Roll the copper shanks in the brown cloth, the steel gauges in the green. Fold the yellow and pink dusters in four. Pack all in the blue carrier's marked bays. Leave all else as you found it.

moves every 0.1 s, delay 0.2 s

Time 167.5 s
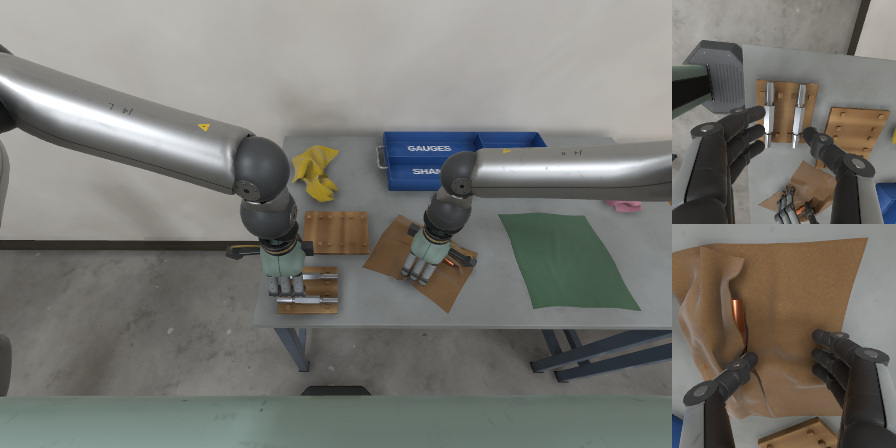C555 R557661337504600506443508418063t500460644i523540646m500540646r477541646e612554306 L478636317500600508500492600043t500531645i523470647m500470647r477470647e413535317 E500554

Rm500502500
hold
hold
Rt500496500
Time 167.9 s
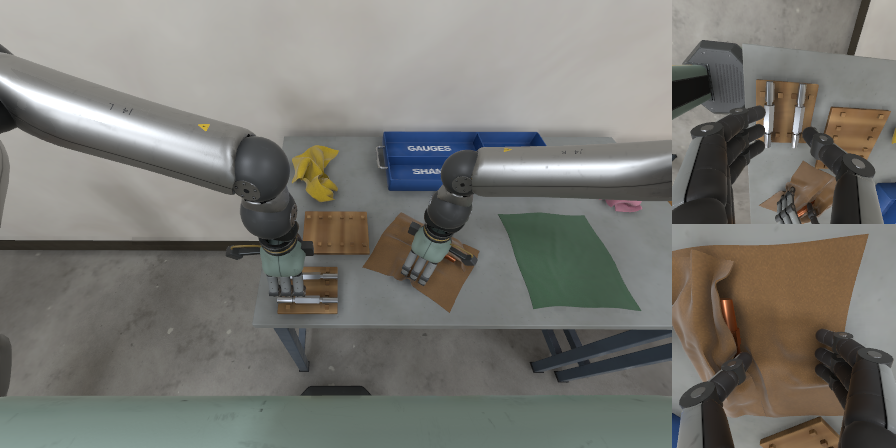C555 R557661337504600506443508418073t500453645i523544646m500544646r477545646e612554306 L478636317500600508500492600043t500531645i523470647m500470647r477470647e413535317 E500554

Rt500503500i500498500m500498500r500498500
Rt500508500i500496500m500496500r500496500
Rt500509500i500495500m500495500r500495500
Rt500508500
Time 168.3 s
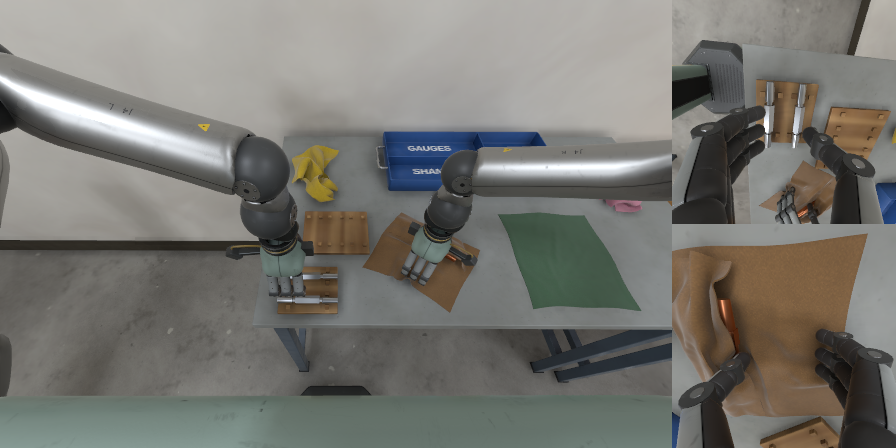C555 R557661337504600506443508418074t500452645i523544646m500544646r477544646e612554306 L478636317500600508500492600043t500531645i523470647m500470647r477470647e413535317 E500554

Ri500496500m500496500r500495500
Ri500496500m500496500
Rr500496500
Ri500497500m500497500
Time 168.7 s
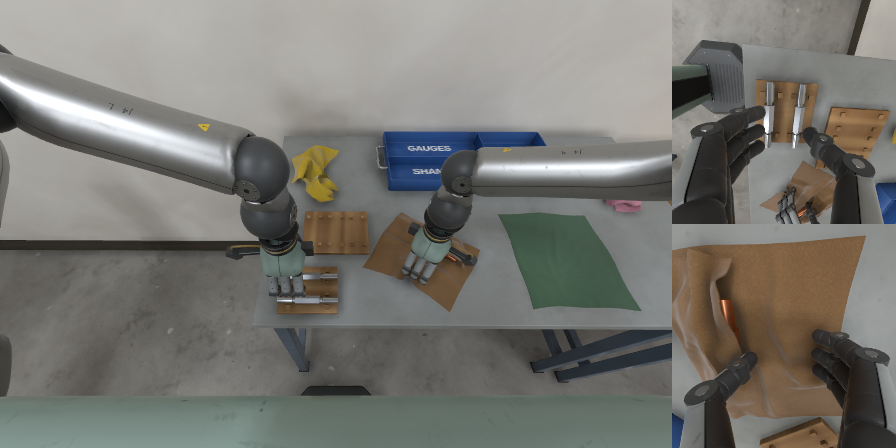C555 R557661337504600506443508418060t500461645i523539646m500539646r477540646e612554306 L478636317500600508500492600043t500531645i523470647m500470647r477470647e413535317 E500554

Rr500497501
R500499499
R500493499t500499500i500500501m500500501r500500501
R500486498i500501500m500501500
R500483498t500497500i500504500m500504500r500504500
R500483499t500499500i500501500m500502500r500501500
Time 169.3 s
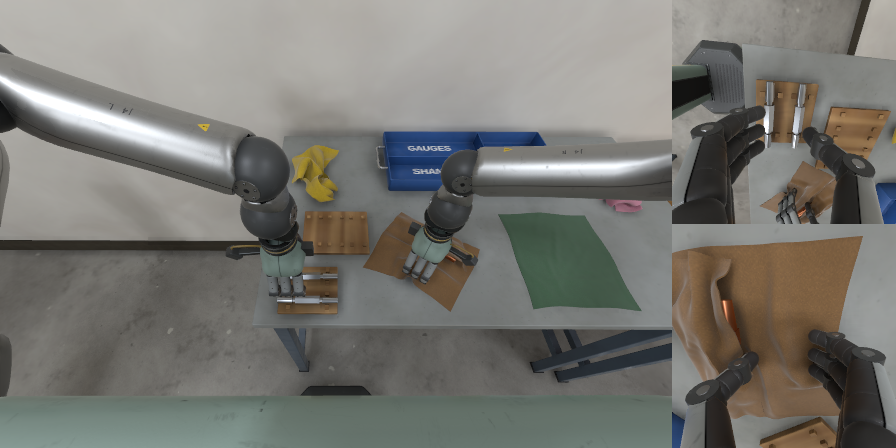C555 R557660337505600506443508418056t500461645i523536646m500535646r477536647e612554306 L478636317500600508500492600043t500531645i523470647m500470647r477470647e413535317 E500554

R501484502
R503486506499500500500t500502500i500499500m500499500r500498500
R506489509498500501500r500499500
R507489513498500501500t500508499i500496500m500496500r500496500
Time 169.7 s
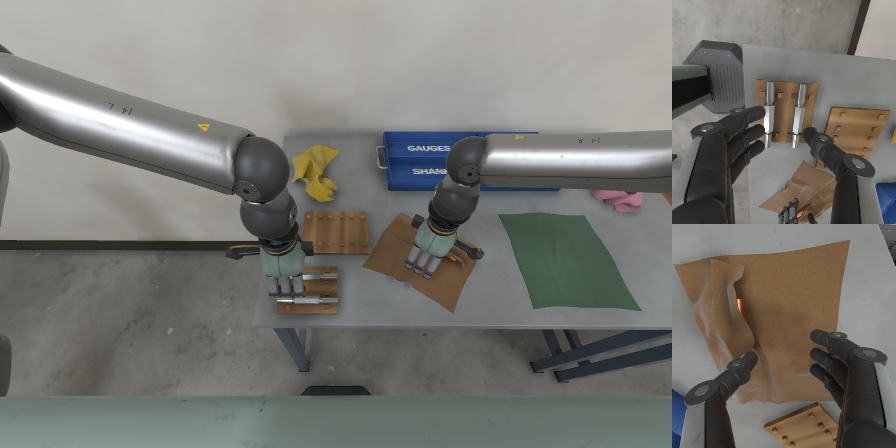C555 R558653338505600507443508418060t500460645i523538647m500538646r477538647e614550305 L478636317500600508500492600043t500531645i523470647m500470647r477470647e413535317 E500554

R509490515498500501500t500502500i500497500m500498500r500497500
R510490516498500501500t500504500i500495500m500495500r500495500
R510491517499500501500t500504500i500495500m500495500r500495500
R511492518499500501500t500505500i500498500m500498500r500497500e497493502
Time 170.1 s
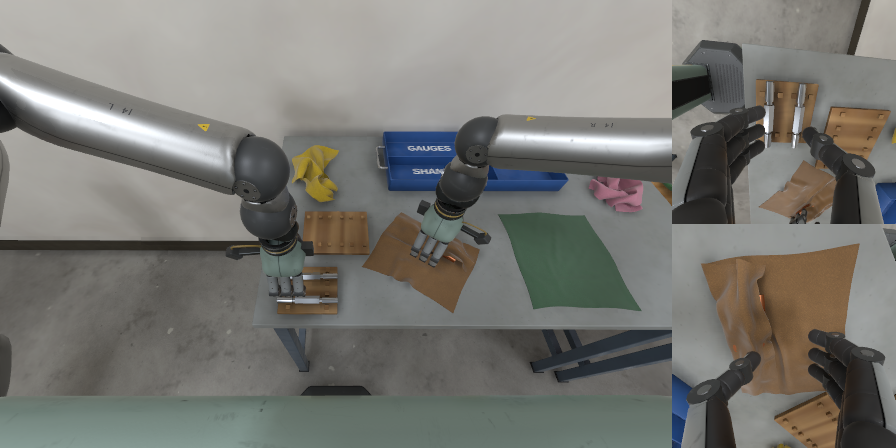C555 R561648343503600504443505418054t500464645i523535647m500536646r477535647e614548304 L478636317500600508500492600043t500531645i523470647m500470647r477470647e412535317 E500554

R511493518499500501500t500513498i500494499m500494499r500494499
R511494518499500501500t500501500i500498500m500498500r500497500
R510496517499500501500t500502500i500495500m500495500r500495500
R510497516t500502501i500496500m500496500r500495500
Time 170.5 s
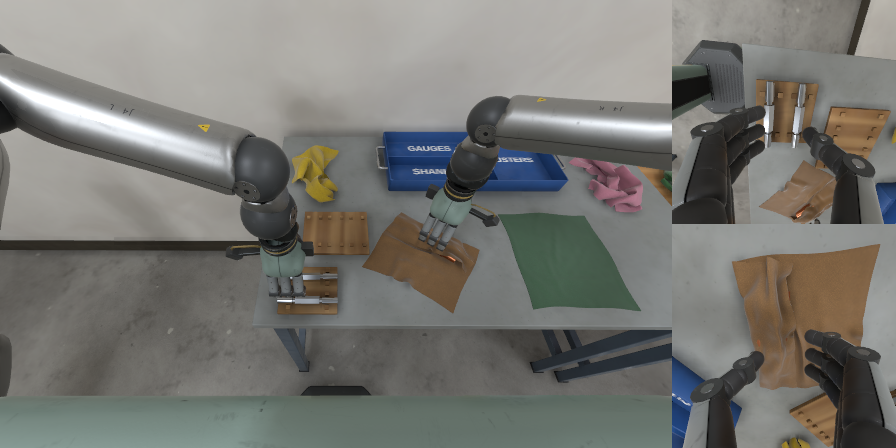C555 R566645351501600501443502418044t500469645i523531646m500532646r477531647e614545304 L478636317500600508500492600043t500531645i523470647m500470647r477470647e412535317 E500554

R510500515i500495500m500496500r500495500
R510503515t500504500i500495500m500496500r500495500
R510505515t500505500i500496500m500496500r500496500
R510506514t500505500i500496500m500496500r500495500
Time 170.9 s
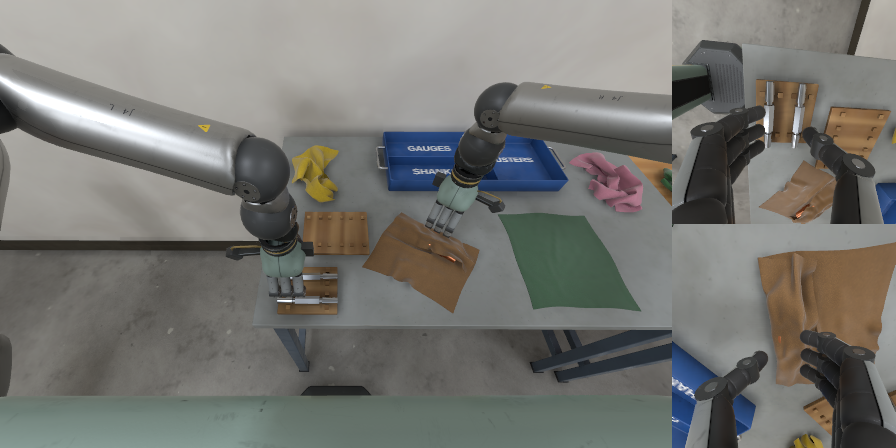C555 R571645359500600500443500418036t500473645i523526646m500527646r477525647e613545305 L478636317500600508500492600043t500531645i523470647m500470647r477470647e413535317 E500554

R509506511t500505500i500496500m500496500r500496500
R506504507t500504500i500496500m500496500r500497500
R502501503t500501500i500499500m500499500r500499500
Rt500506498i500497499m500498499r500496499
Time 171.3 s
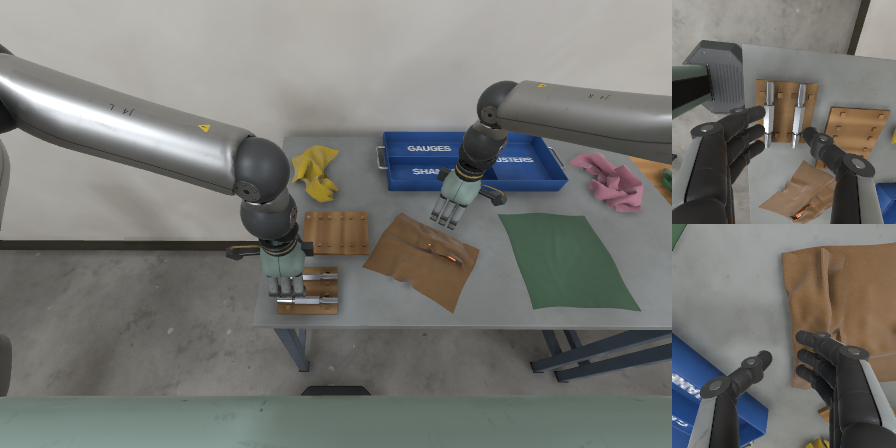C555 R575648365500600500443500418027t500478645i523521646m500522646r477520647e611547307 L478636317500600508500492600043t500531645i523470647m500470647r477470647e413535317 E500554

Rt500501500i500499500m500500501r500499500
Ri500500501m500501500
Rt500504499i500498500m500498500r500498500
R499501499t500499500i500499500m500498500r500501500
R498503499499500500500
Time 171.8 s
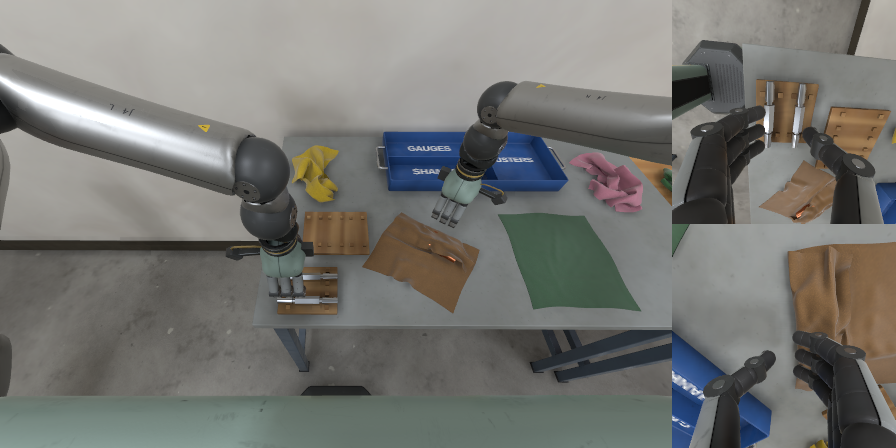C555 R576648366501600500443501418022t500481644i523519647m500520646r477517646e610547307 L478636317500600508500492600043t500531645i523470647m500470647r477470647e413535317 E500554

R497505499499500501500t500498501
R496507498499500501500
R496509498498500501500
R496510498
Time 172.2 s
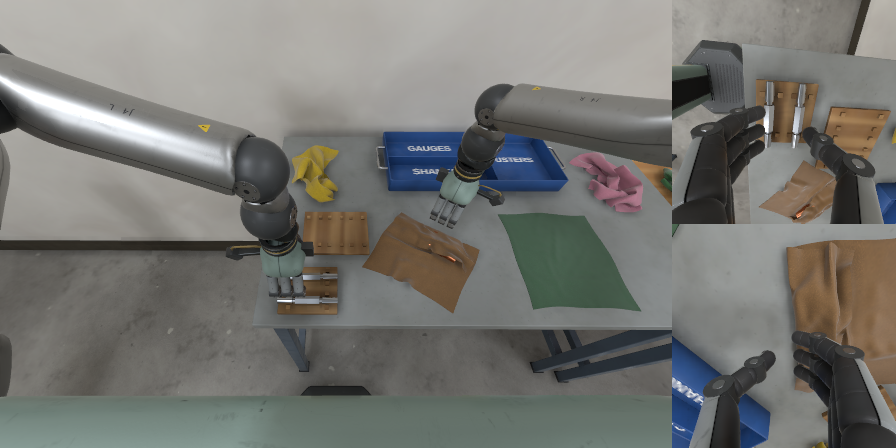C555 R575650366500600499443499418020t500481644i523518646m500519646r477518646e609548308 L478636317500600508500492600043t500531645i523470647m500470647r477470647e413535317 E500554

R496511498499500501500
R497510498
R497509497
R498507497
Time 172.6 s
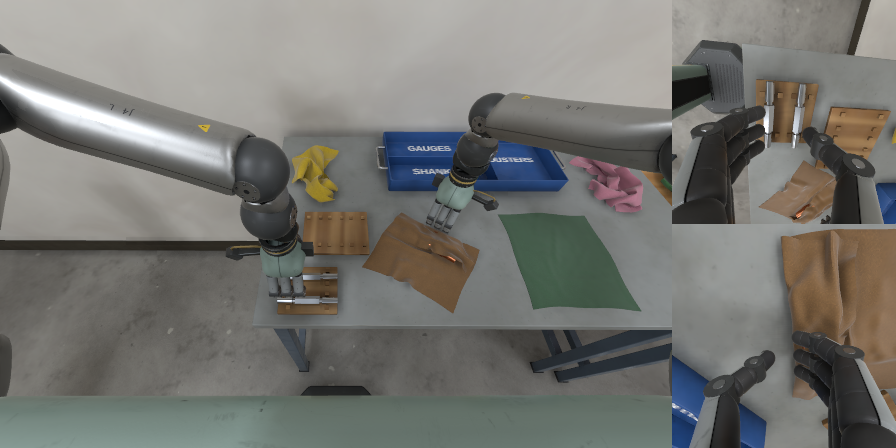C555 R574655366498600497443497418020t500480645i523518646m500518646r477518646e607551309 L478636317500600508500492600043t500531645i523470647m500470647r477470647e413535316 E500554

R499505497
hold
Ri500503501
hold
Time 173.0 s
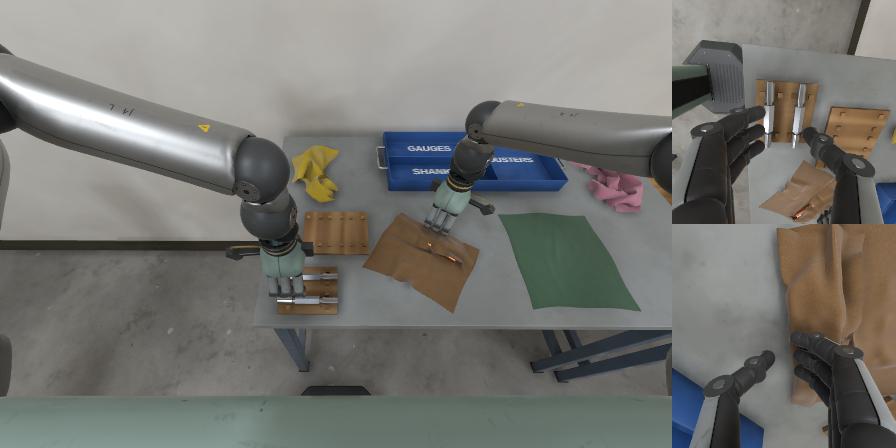C555 R573658365498600497443497418020t500480645i523516645m500518646r477518646e607553310 L478636317500600508500492600043t500531645i523470647m500470647r477470647e413535317 E500554

Ri500504502
hold
Ri500505502
hold
R499500498i500506502
hold
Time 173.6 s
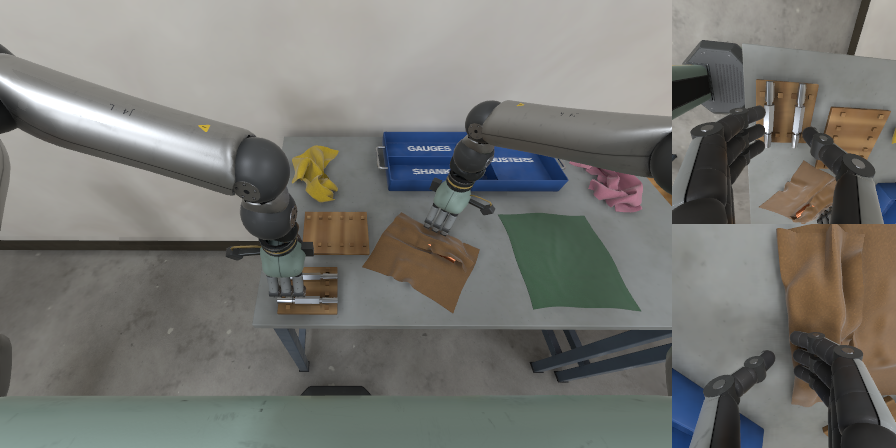C555 R573658365498600497443497418020t500480645i523516646m500518646r477518646e607553310 L478636317500600508500492600043t500531645i523470647m500470647r477470647e413535317 E500554

R498500497i500506502
R498500496i500506502
R497500495i500507502
R497501494
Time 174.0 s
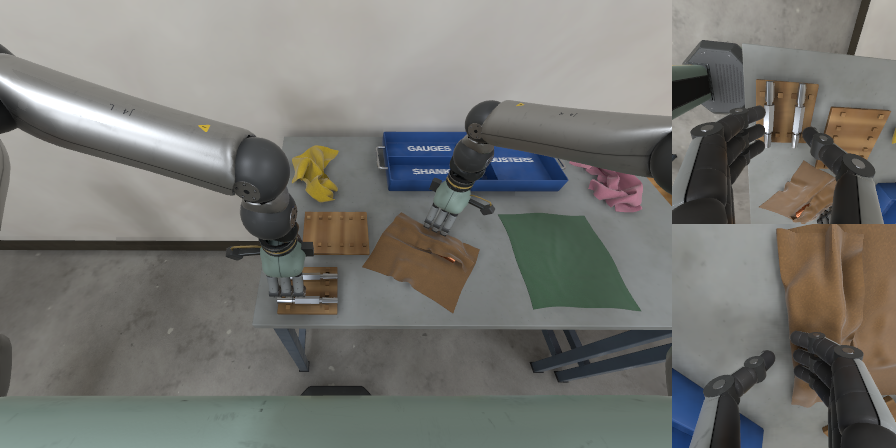C555 R573658365498600497443497418020t500480645i523516646m500518646r477518646e607553310 L478636317500600508500492600043t500531645i523470647m500470647r477470647e413535317 E500554

R497501494i500508503
R496501493
R495501492i500509503
R495501492
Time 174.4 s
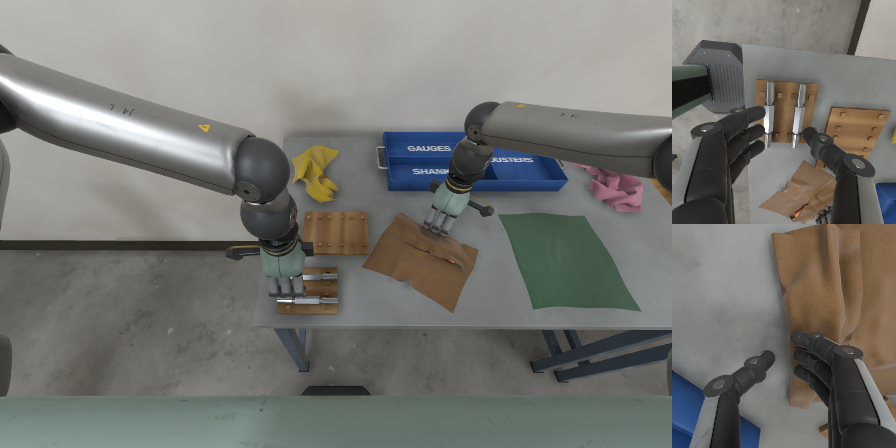C555 R572658364498600497443497418020t500480645i523516646m500518646r477518646e607553309 L478636317500600508500492600043t500531645i523470647m500470647r477470647e413535317 E500554

R495502492i500511503
R494503491i500512504
R494503491i500513504
R495503491i500513504
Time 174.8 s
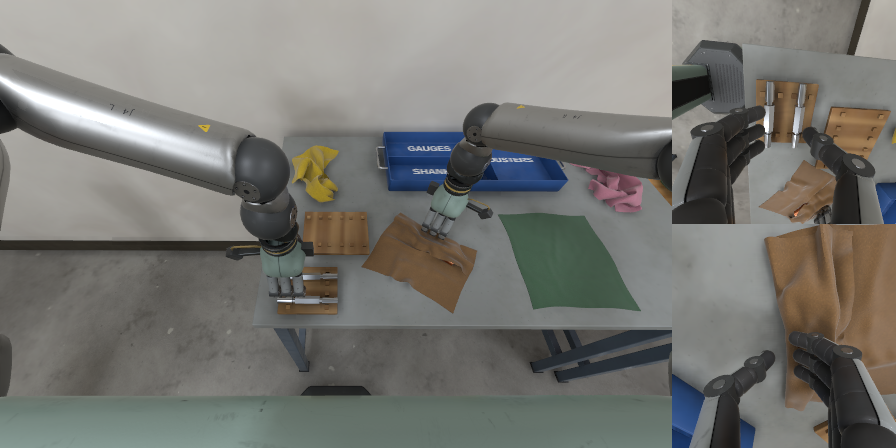C555 R571657362499600497443497418020t500480645i523514645m500518646r477518646e608553309 L478636317500600508500492600043t500531645i523470647m500470647r477470647e413535317 E500554

R496502492
R495500491i500505501
R495500491i500502501
R495500492i500500501
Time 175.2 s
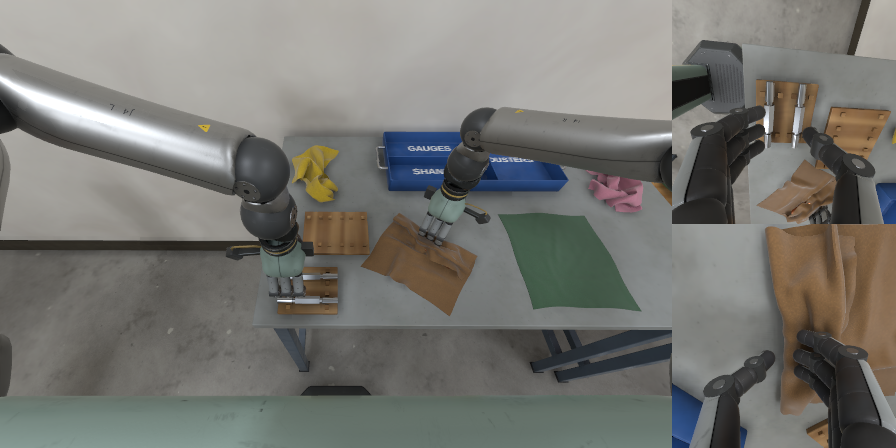C555 R568658358499600497443497418020t500480645i523524648m500518646r477518646e609553308 L478636317500600508500492600043t500531645i523470647m500470647r477470647e413535317 E500554

R495500492i500500501e499499501
R495500492i500500501e499499501
R495501492i500501500
R495501492i500501500
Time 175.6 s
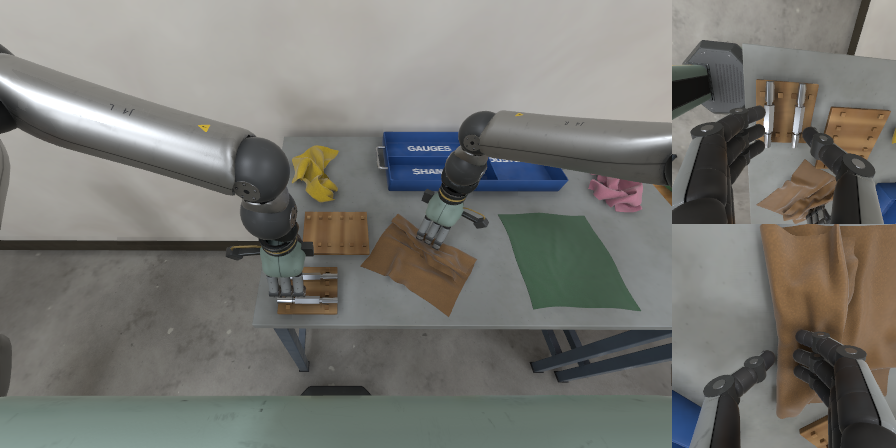C555 R566658356498600497443497418020t500480645i523522648m500518646r477518646e610553308 L478636317500600508500492600043t500531645i523470647m500470647r477470647e413535317 E500554

R496501492i500502500r500501501
R496501492
R497501493r500501501
R497501494i500502501m500501501
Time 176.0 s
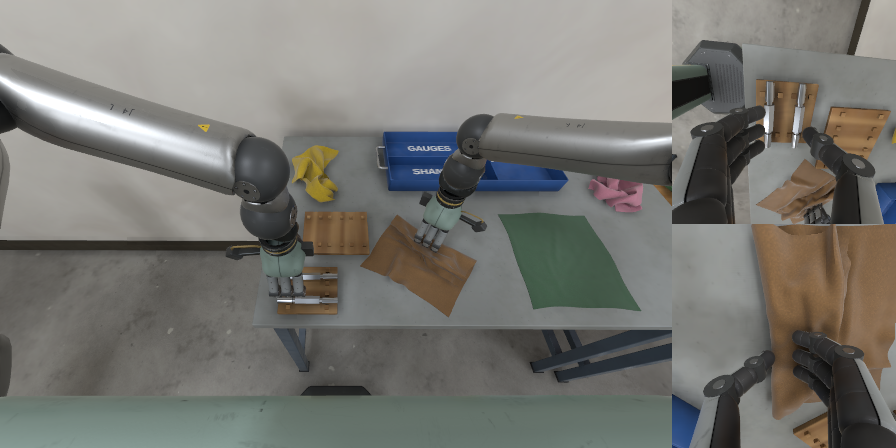C555 R564658353498600497443497418019t500480645i523518647m500517646r477517646e611553307 L478636317500600508500492600043t500531645i523470647m500470647r477470647e413535317 E500554

R498501495
R498501495i500503501
hold
R499501496i500504501
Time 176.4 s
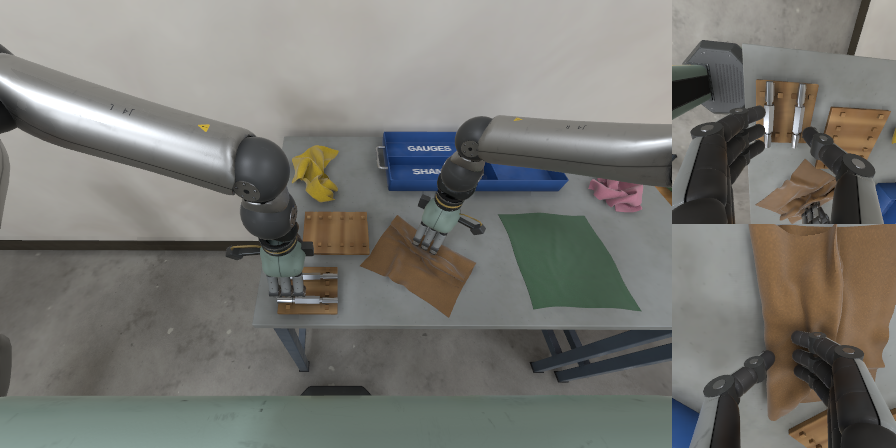C555 R563657351498600497443497418019t500480645i523517646m500517646r477518647e611553307 L478636317500600508500492600043t500531645i523470647m500470647r477470647e413535317 E500554

hold
Ri500505502
hold
Ri500505502
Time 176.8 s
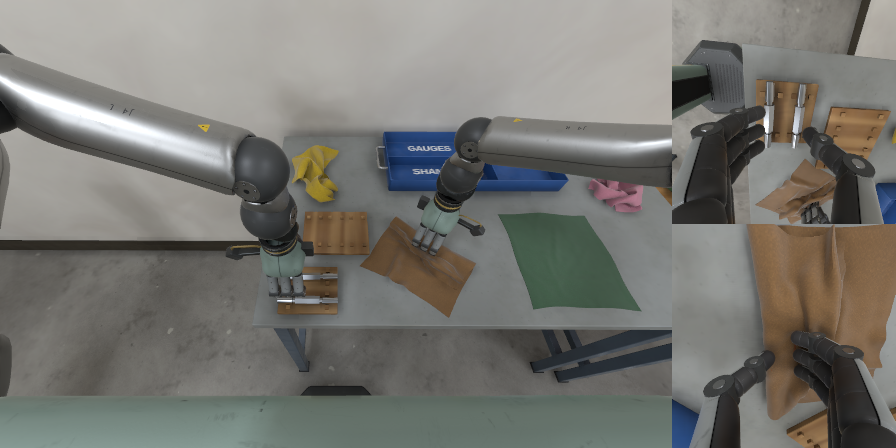C555 R563657351498600497443497418020t500480645i523517646m500518647r477518647e611553307 L478636317500600508500492600043t500531645i523470647m500470647r477470647e413535317 E500554

hold
Ri500505502
hold
hold
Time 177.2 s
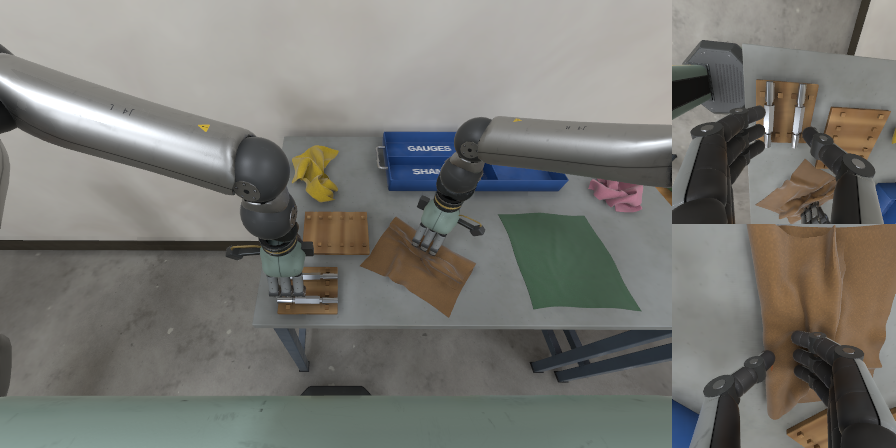C555 R563657351498600497443497418020t500480645i523517646m500518647r477518647e611553307 L478636317500600508500492600043t500531645i523470647m500470647r477470647e413535317 E500554

Ri500506502
hold
hold
hold
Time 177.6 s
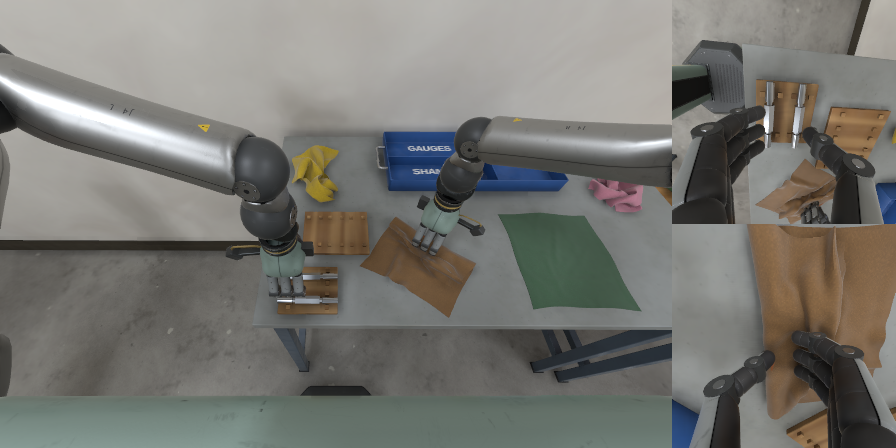C555 R563657351498600497443497418020t500480645i523518646m500518647r477518647e611553307 L478636317500600508500492600043t500531645i523470647m500470647r477470647e413535317 E500554

R499501497
R498501496
R498501495
R498501494
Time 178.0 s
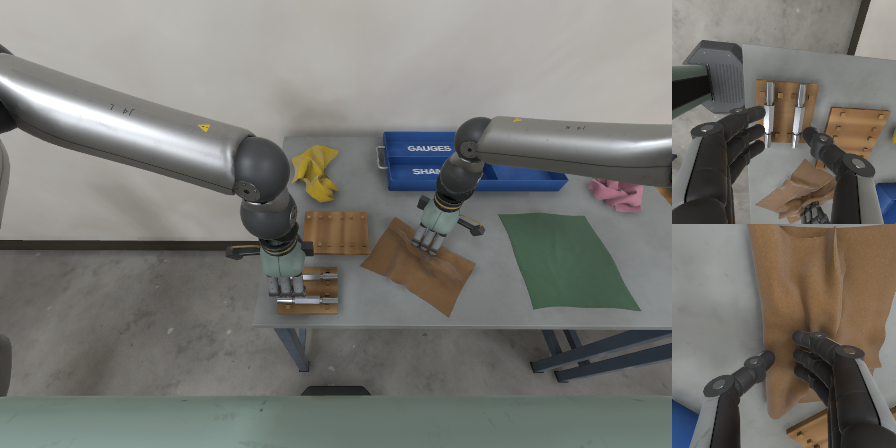C555 R563657350498600497443497418020t500480645i523518647m500518647r477518647e611553307 L478636317500600508500492600043t500531645i523470647m500470647r477470647e413535317 E500554

R498501494
R497501494i500501501
R496501493r500501500
R495501492i500497499
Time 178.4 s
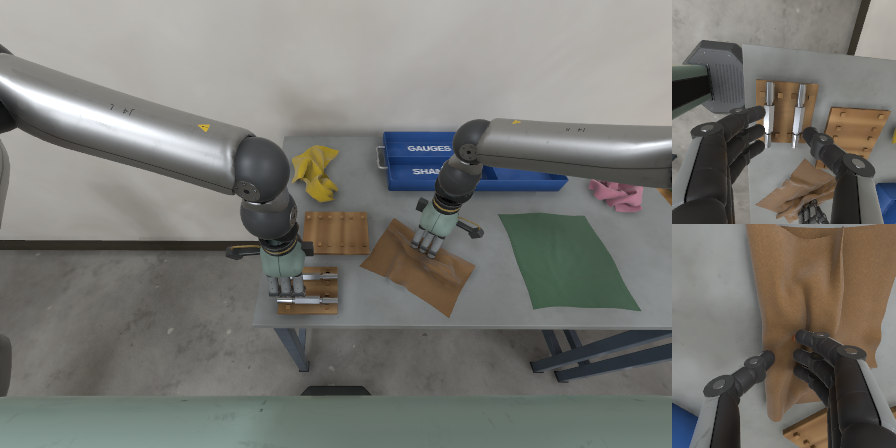C555 R562657349498600497443497418020t500480645i523522648m500518647r477517647e611553307 L478636317500600508500492600043t500531645i523470647m500470647r477470647e413535317 E500554

R495501492i500497499r500502500
R495501491i500497499
R495501491i500498499r500503501
R495501490499500501500
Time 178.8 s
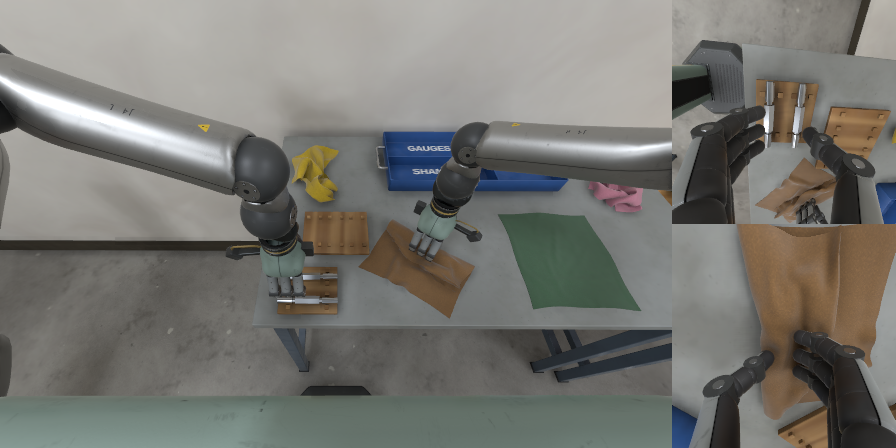C555 R560657347498600498443497418021t500479645i523519647m500518647r477517646e611553307 L478636317500600508500492600043t500531645i523470647m500470647r477470647e412535317 E500554

R494501490t500502500
R494502490i500501500
R494503490
R494503491t500502500i500502501r500499500
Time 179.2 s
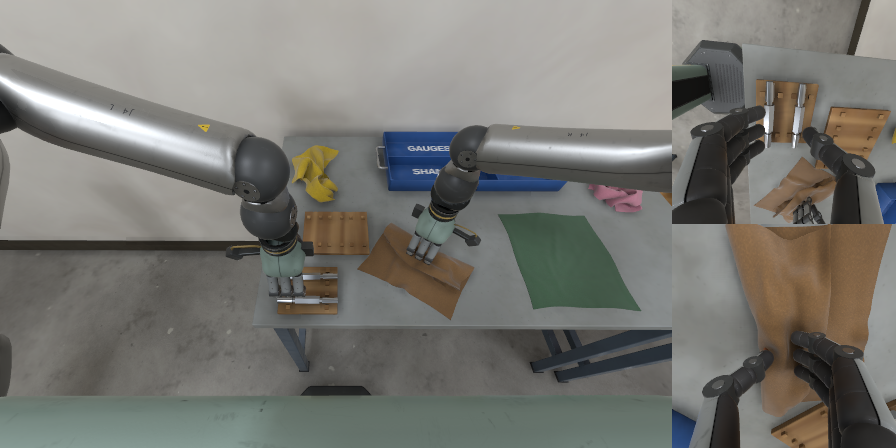C555 R558657344498600498443497418021t500479645i523517646m500518647r477519647e612553306 L478636317500600508500492600043t500531645i523470647m500470647r477470647e413535317 E500554

R495502492i500503501
R495502492t500499500i500505502
R495502492
R495501492i500508503
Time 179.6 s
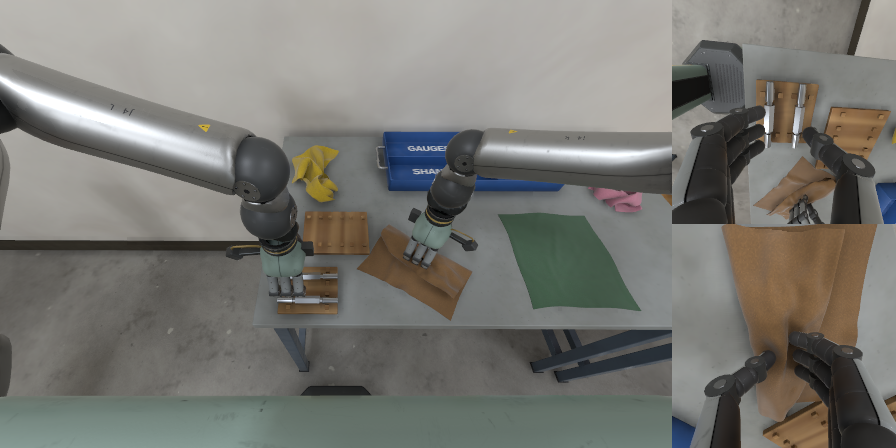C555 R556657341498600497443496418018t500482645i523514645m500518647r477519647e612554306 L478636317500600508500492600043t500531645i523470647m500470647r477470647e413535317 E500554

R496502492i500510504
R496502492i500510504
R497503492i500510504
R498503493e499500501
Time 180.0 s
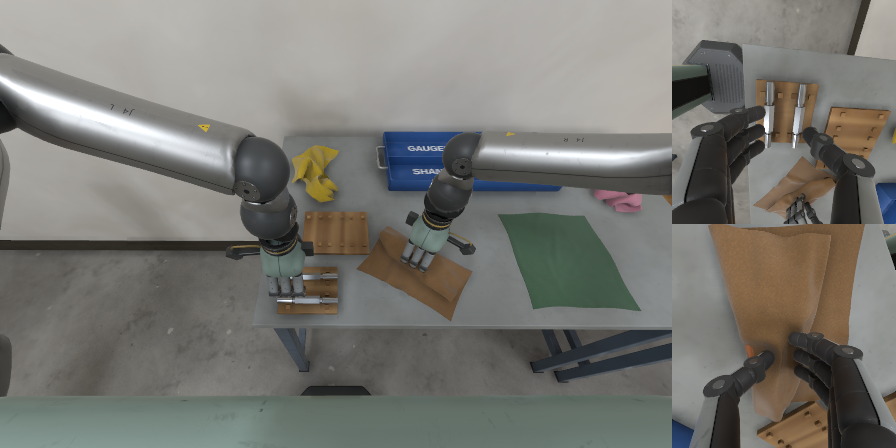C555 R554657339498600497443496418021t500480645i523515645m500518647r477518647e612554307 L478636317500600508500492600043t500531645i523470647m500470647r477470647e413535317 E500554

R498503494e497499502
R499502495i500499501
R500502497500501500500i500495499
R499501497t500498501i500494498
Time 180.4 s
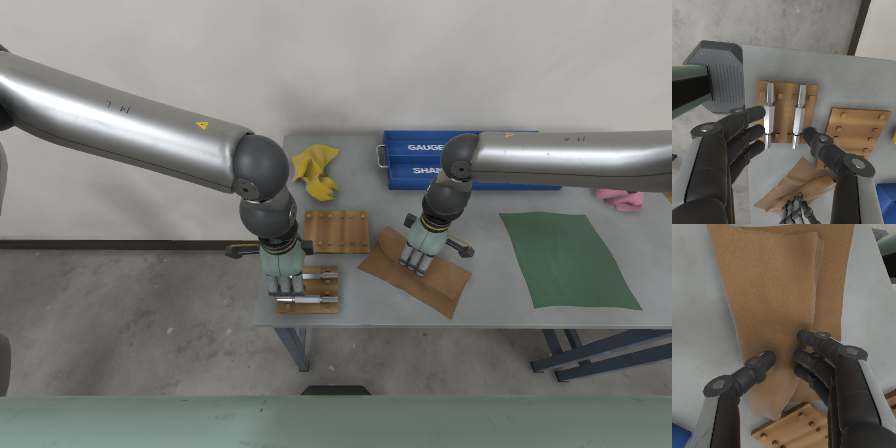C555 R552657336498600497443496418019t500482644i523524648m500518647r477518647e611553307 L478636317500600508500492600043t500531645i523470647m500470647r477470647e413535317 E500554

Rt500497502
Rt500497502
Rt500497502
Rt500496502
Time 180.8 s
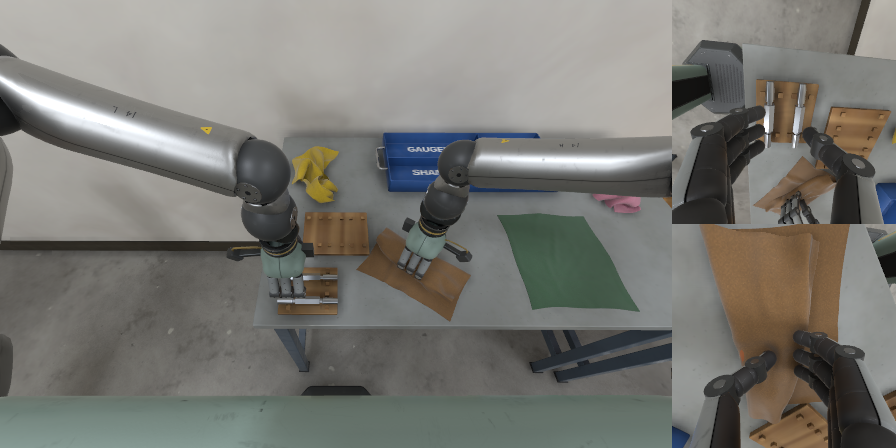C555 R552659335498600497442496418018t500482644i523519647m500518647r477518647e611555307 L478637317500600508500492600043t500531645i523470647m500470647r477470647e413536317 E500554

hold
Rt500496501
R501501500t500500501i500497500m500497500r500497500
R502501501499500501500t500504499i500498499m500497499r500497499
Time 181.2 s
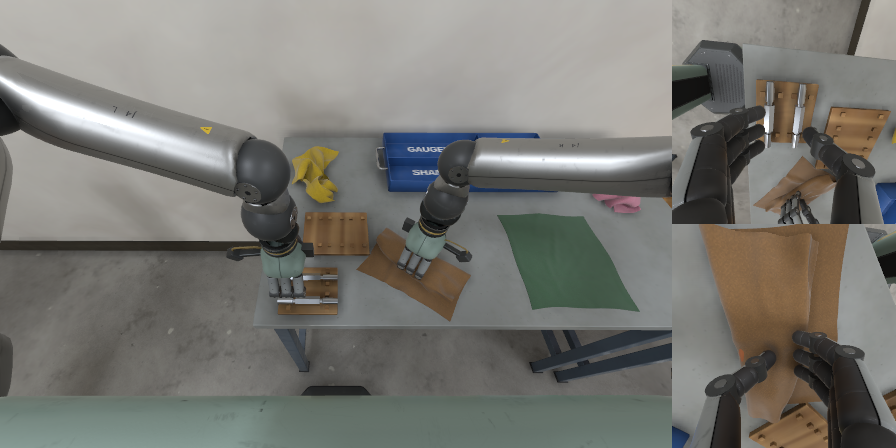C555 R552658335498600497442496418019t500482645i523518647m500518647r477518647e611555307 L478637317500600508500492600043t500531645i523470647m500470647r477470647e413536317 E500554

R503501502t500510496i500495498m500494498r500494498
R504500503499500501500t500518492i500490496m500490496r500490496
R505499504499499501500t500522489i500488496m500488496r500488496
R505499505499500501500t500516492
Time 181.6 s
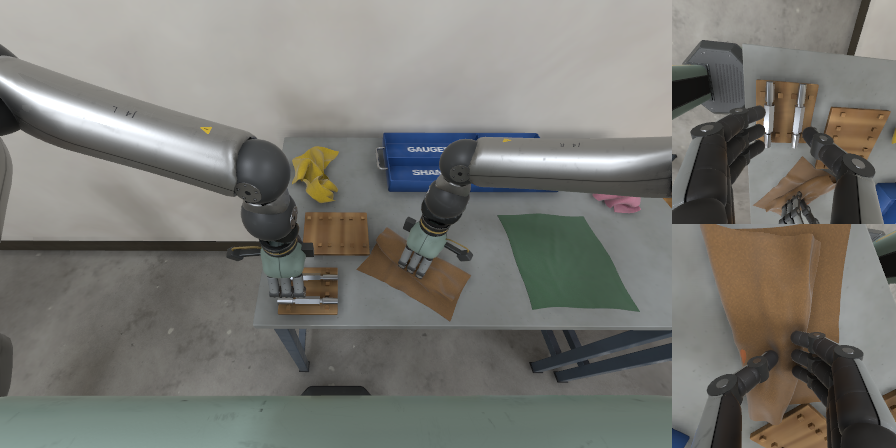C555 R552659336497600496442495419012t500485644i523516646m500515646r477515646e612555307 L478637317500600508500492600043t500531645i523470647m500470647r477470647e413536317 E500554

R504500505t500507497i500494499m500494498r500497499
R504500505t500503500m500492498r500499501
R504500505i500499501r500500501
R504500506t500500501m500494498r500500501
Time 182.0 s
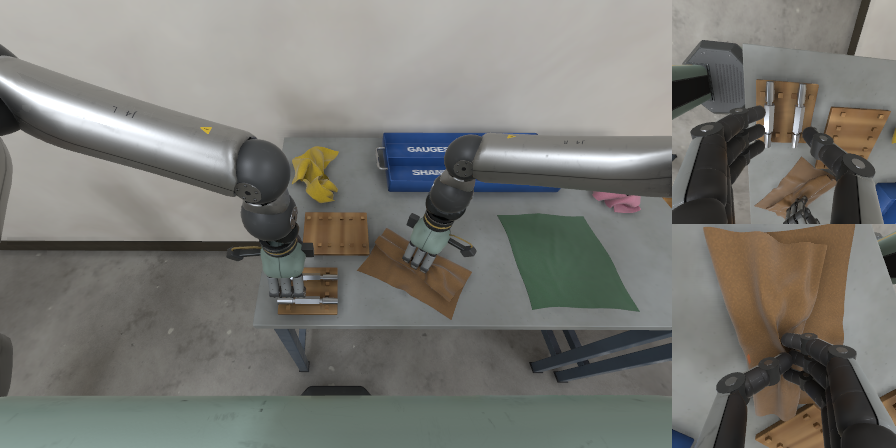C555 R554659338496600494442493419000t500500637i523506642m500511645r477504643e612555306 L478637317500600508500492600043t500531645i523470647m500470647r477470647e413536317 E500554

R505500506t500498502i500501502m500494499r500501501
R506501507t500495503i500503502m500495499r500503501
R505501507t500494504i500503502m500496500r500503502
R505501506t500488505i500505502m500501500r500506502
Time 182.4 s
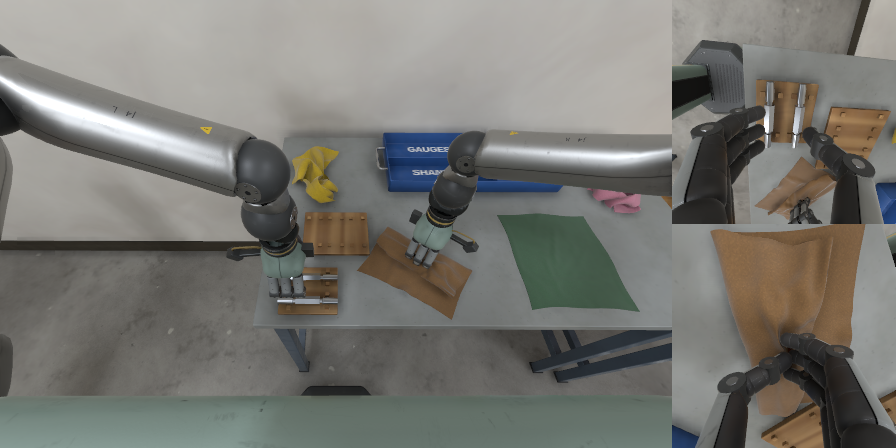C555 R556658341496600494442493419000t500500639i523506644m500512646r477505644e612554306 L478637317500600508500492600043t500531645i523470647m500470647r477470647e413536317 E500554

R504499506m500501500r500505502
R503499503i500502501
Ri500501501
R501500500
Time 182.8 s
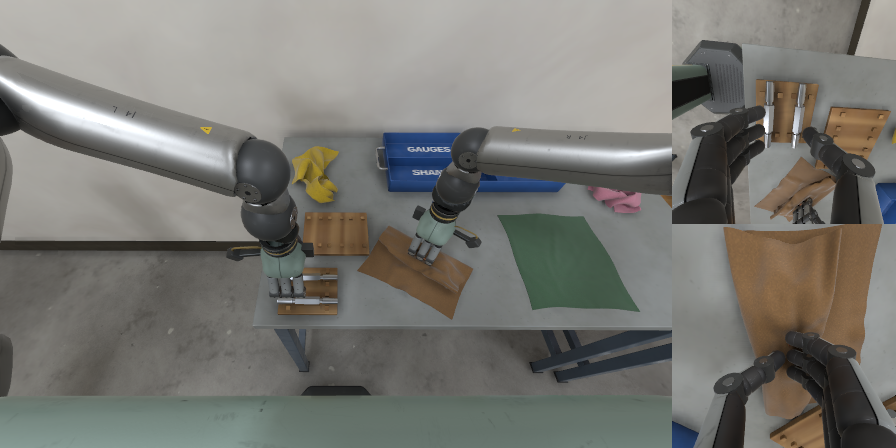C555 R559659344496600494442493419003t500491643i523511646m500511647r477510646e612554306 L478637317500600508500492600043t500531645i523470647m500470647r477470647e413536317 E500554

Rt500496502
R500499499
Rt500495502i500499500
Rt500495502
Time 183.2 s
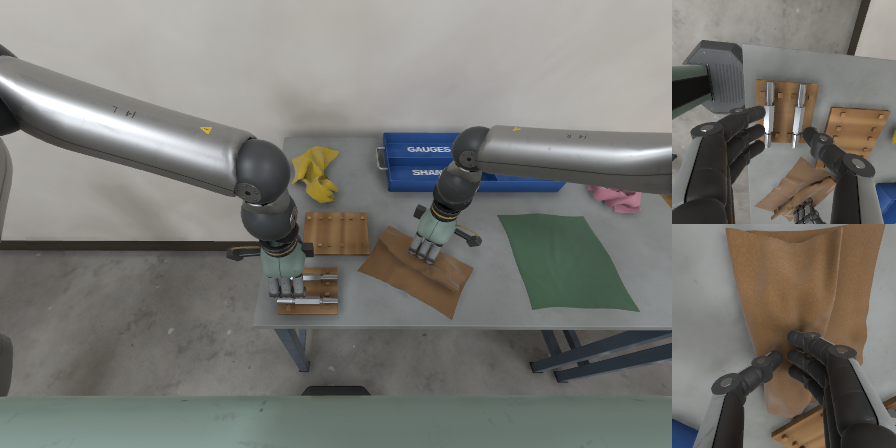C555 R559659344496600494443493418004t500490644i523513647m500511647r477511647e612554306 L478637317500600508500492600043t500531645i523470647m500470647r477470647e413536317 E500554

Rt500495502
Rt500495502
hold
hold
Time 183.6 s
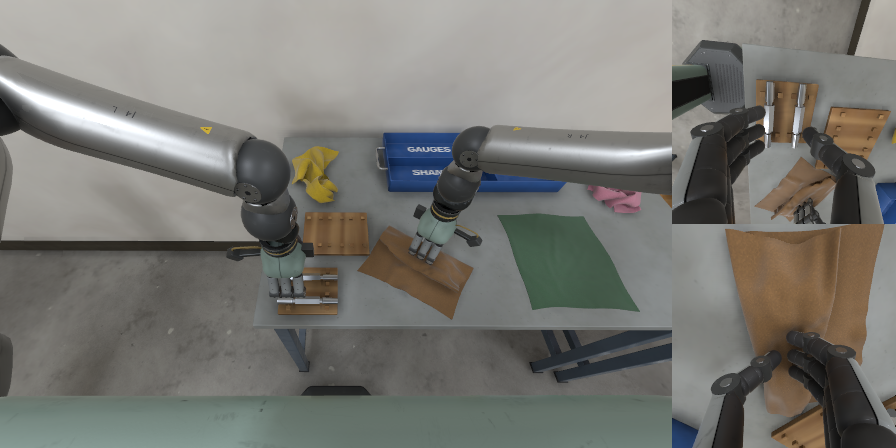C555 R559658344496600494442493418006t500488645i523512647m500511647r477511647e612554306 L478637317500600508500492600043t500531645i523470647m500470647r477470647e413536317 E500554

R499500499
hold
hold
R500495498
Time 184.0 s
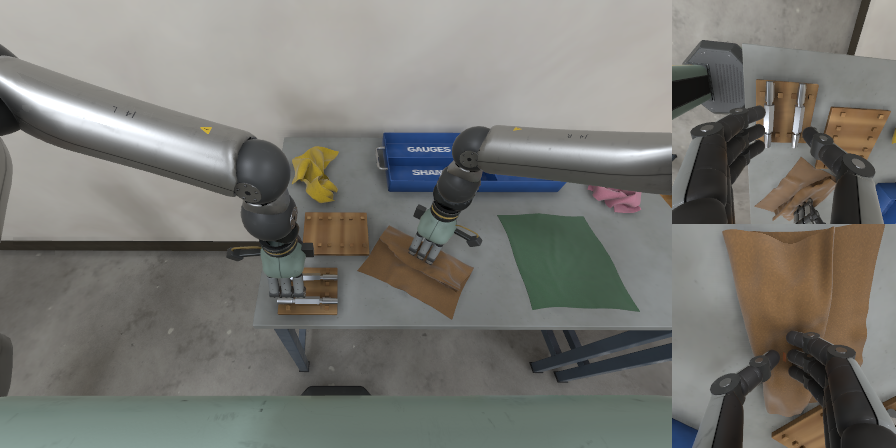C555 R559659344496600494442493419008t500486645i523512647m500511647r477511647e612554306 L478637317500600508500492600043t500531645i523470647m500470647r477470647e413536317 E500554

R500491497
R500490495t500501500
R500491494t500502499
R499494493
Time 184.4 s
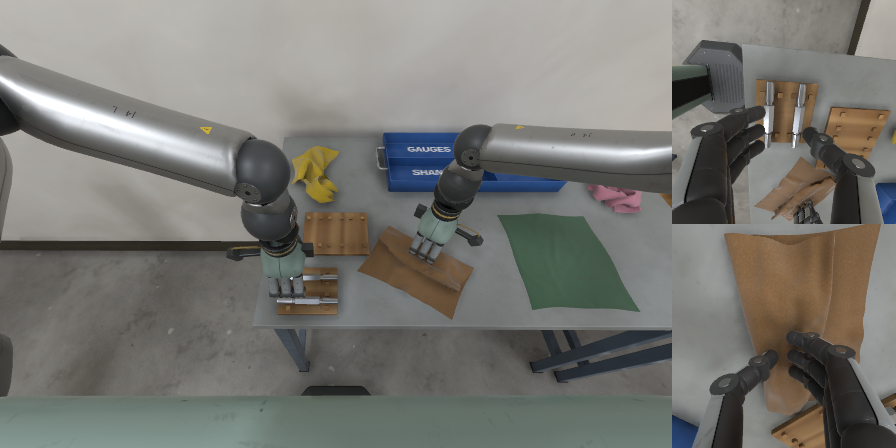C555 R559657343496600494442493419009t500484646i523512647m500511647r477511647e613553305 L478637317500600508500492600043t500531645i523470647m500470647r477470647e413535317 E500554

R497497491t500502499
R495499489
R493500488
R493500488
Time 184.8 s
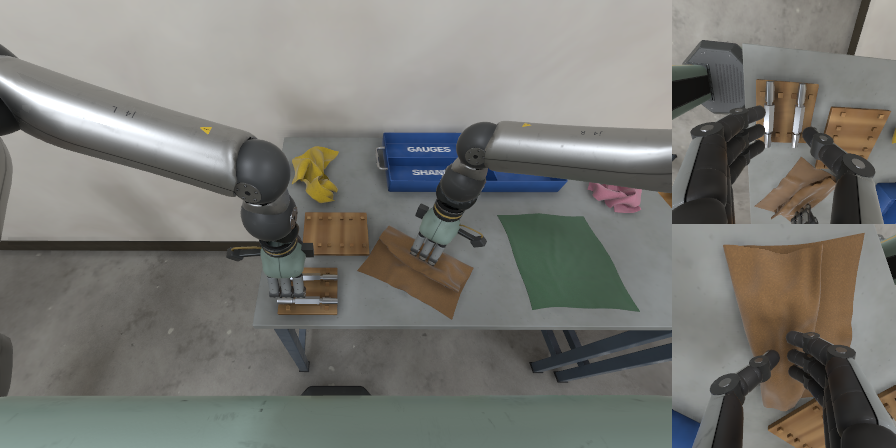C555 R559654341496600495442493419008t500486645i523512647m500511647r477511647e614552304 L478637317500600508500492600043t500531645i523470647m500470647r477470647e413535317 E500554

R492499488
R493499489
R493499489
R495500492
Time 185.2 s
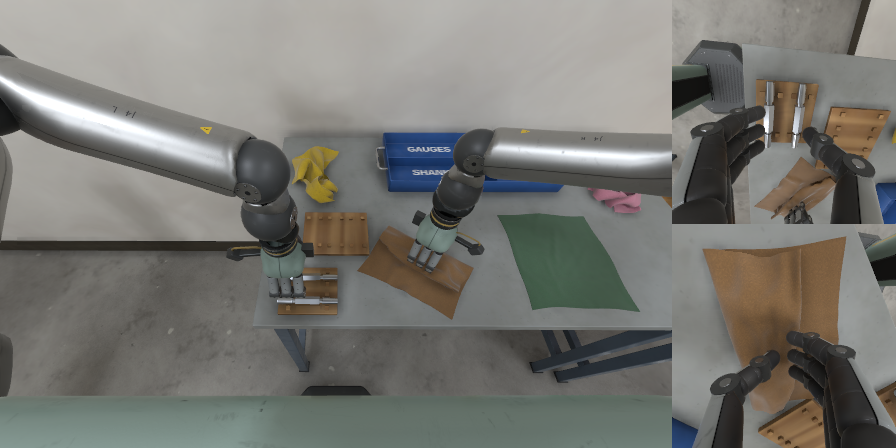C555 R556655336496600495442493419007t500486645i523512647m500511647r477511647e615553304 L478637317500600508500492600043t500531645i523470647m500470647r477470647e413536317 E500554

R497501495
R498505497
R498508497
R499506498
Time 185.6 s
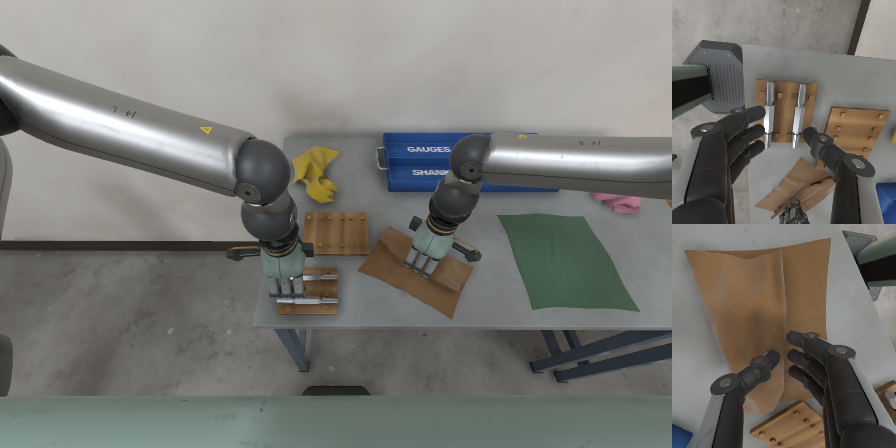C555 R554655333496600494442493419007t500486645i523512647m500511647r477511647e615554304 L478637317500600508500492600043t500531645i523470647m500470647r477470647e413536317 E500554

hold
hold
hold
hold
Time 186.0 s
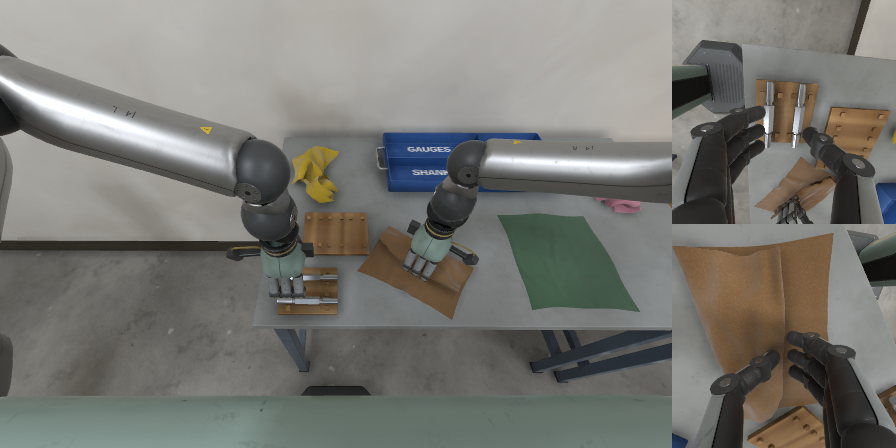C555 R554658332496600494442493419007t500486645i523512647m500511647r477511647e614555304 L478637317500600508500492600043t500531645i523470647m500470647r477470647e413536317 E500554

R500500499
R500502499
R499503499
R499504499
R500504499
R500503499500499500500
